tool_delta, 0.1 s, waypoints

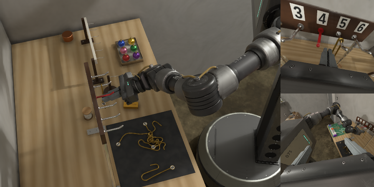R 211 786 1257, 9 42 -90, -99 -3 -11, 110. L -183 1114 862, -91 38 -14, -16 0 99, 3. Camera 1465, -4 78 62, 100 5 0

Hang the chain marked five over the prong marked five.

R500500500 L480503508499499500497
